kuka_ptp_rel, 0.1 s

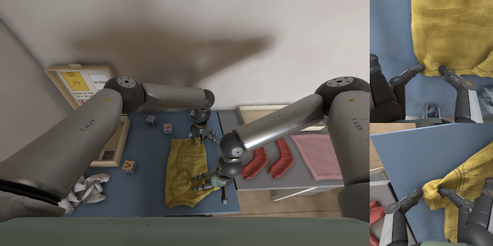R joints 88 29 -126 132 -62 -25 97, 295 -145 838, -1 0 -100, -1 100 0, 32, tips 0 -26 144, 23 102 130, 0 23 146, -23 98 133. L joints 86 -8 -116 65 -65 6 76, 527 -74 839, 0 0 -100, -1 100 0, 28, tips 0 24 145, 23 -102 130, 0 -21 146, -23 -102 130. Torso joints 788. Base. Head 0 52. Camera 130 -2 1507, 61 0 -79, 0 -100 0

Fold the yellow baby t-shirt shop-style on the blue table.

R: PTP_REL {A1 -0.09, A2 -0.21, A3 0.06, A4 -0.04, A5 -0.05, A6 -0.06, A7 0.20}
R: GRIP(4.4)
R: SET_thumb({thumb_x 0.0, thumb_y 2.0, thumb_z -0.1})
R: SET_middle({middle_x 0.0, middle_y -2.6, middle_z -0.8})
R: SET_ring({ring_x 0.0, ring_y -2.7, ring_z 2.6})
L: PTP_REL {A1 0.01, A2 0.14, A3 0.03, A4 0.22, A5 0.00, A6 -0.11, A7 0.05}
L: GRIP(1.4)
L: SET_thumb({thumb_x 0.0, thumb_y -2.3, thumb_z -0.4})
L: SET_middle({middle_x 0.0, middle_y 2.7, middle_z -0.4})
